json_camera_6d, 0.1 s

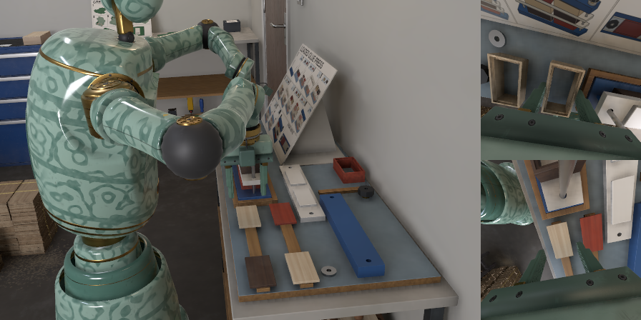R 15 67 1071, 5 92 40, 99 -8 6, 60. L 6 -72 1478, 4 92 40, 7 39 -92, 55. Base. Camera 572, -5 -92 -39
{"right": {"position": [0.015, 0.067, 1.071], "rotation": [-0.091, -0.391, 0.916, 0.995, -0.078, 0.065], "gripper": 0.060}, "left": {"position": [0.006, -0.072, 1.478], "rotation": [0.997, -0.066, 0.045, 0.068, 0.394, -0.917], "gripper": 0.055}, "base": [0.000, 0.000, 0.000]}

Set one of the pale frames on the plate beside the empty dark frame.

{"right": {"position": [0.016, 0.091, 1.077], "rotation": [-0.090, -0.387, 0.918, 0.995, -0.079, 0.064], "gripper": 0.060}, "left": {"position": [0.004, -0.110, 1.463], "rotation": [0.998, -0.018, -0.067, -0.054, 0.399, -0.915], "gripper": 0.045}, "base": [0.000, 0.000, 0.000]}
